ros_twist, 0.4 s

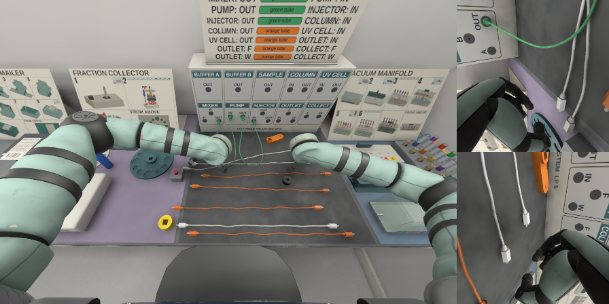R 486 -338 904, -8 -71 -70, 99 1 -13, 13, tips 14 22 90, 14 58 91, 6 37 62. L 478 151 905, -11 71 -70, -99 -2 14, 13, tips 14 -21 91, 14 -58 91, 5 -36 62. Base. Head 0 46. Camera 125 -1 1390, 62 0 -79, 0 -100 0

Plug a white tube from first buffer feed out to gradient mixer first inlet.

right_twist: {linear: {x: 0.012, y: 0.001, z: -0.024}, angular: {x: 0.00, y: 0.00, z: 0.00}}
right_gripper: {position: 0.013}
right_thumb: {thumb_x: 0.000, thumb_y: 0.000, thumb_z: 0.000}
right_index: {index_x: 0.000, index_y: 0.000, index_z: 0.000}
right_middle: {middle_x: 0.000, middle_y: 0.000, middle_z: 0.000}
left_twist: {linear: {x: 0.011, y: 0.001, z: -0.024}, angular: {x: 0.01, y: -0.01, z: 0.01}}
left_gripper: {position: 0.013}
left_thumb: {thumb_x: 0.000, thumb_y: 0.000, thumb_z: 0.000}
left_index: {index_x: 0.000, index_y: 0.000, index_z: 0.000}
left_middle: {middle_x: 0.000, middle_y: 0.000, middle_z: 0.000}
cmd_vel: {linear: {x: 0.000, y: 0.000}, angular: {z: 0.000}}
head: {pan: 0.00, tilt: 0.00}
